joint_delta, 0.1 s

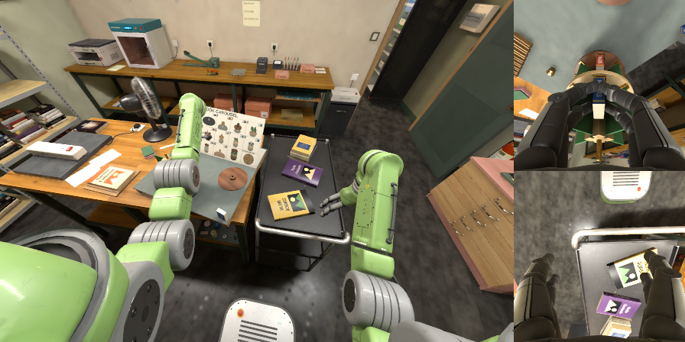R joints 7 -25 96 46 109 160 12, 469 -247 215, 0 0 -100, 0 100 0, 126, tips 18 -74 147, 18 74 147, -18 74 147, -18 -74 147. L joints 15 46 39 20 104 142 136, 612 423 243, -19 29 -94, -84 -55 0, 0, tips 19 5 146, 18 -8 146, -18 -15 147, -18 14 147. Torso joints 847. Base. Head 10 48. Camera 112 14 792, 66 12 -75, 17 -98 0

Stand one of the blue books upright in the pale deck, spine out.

R500501499499500500500500 L500499498502501498502500t500499499i500503499m500506498r500494498 B500500500
